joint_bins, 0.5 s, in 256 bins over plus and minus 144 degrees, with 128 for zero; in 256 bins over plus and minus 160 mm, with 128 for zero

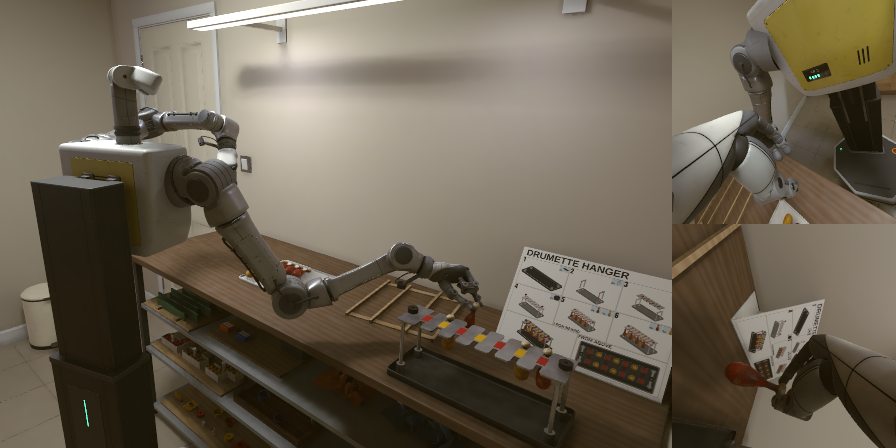R joints 12 24 58 86 -25 -49 -35, 309 -909 171, -39 -74 -55, 83 -54 13, 6, tips 16 36 134, 17 67 135, 7 49 67, -11 46 61. L joints 97 40 -66 121 132 -64 -45, 374 -67 388, 0 0 -100, 79 61 0, 35, tips 14 -25 134, 25 -77 136, 7 -76 135, -11 -44 71. Torso joints 874. Base. Camera -832 -964 691, 89 36 -27, 38 -92 2

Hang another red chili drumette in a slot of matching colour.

135 143 134 101 111 123 146 0 128 128 128 128 128 128 128 128 128 128 128 128 128 128 128 128 128 128 128 86 128 128 128 128 128 128 128 128 128 128 128 128 128 128 128 128
